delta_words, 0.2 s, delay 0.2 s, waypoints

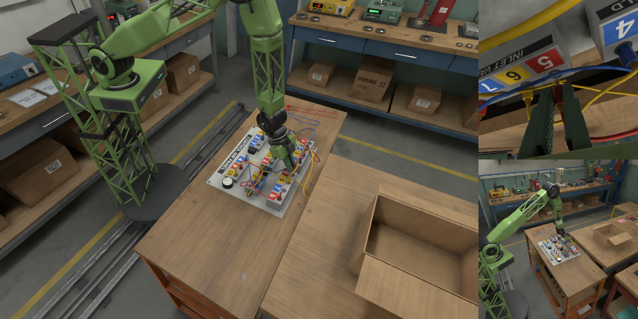R 219 800 686, 41 84 -36, 66 0 75, 13. Base. Camera 883, 0 73 68, 100 0 0

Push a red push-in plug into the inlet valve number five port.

R down 10 close 13 B500500500
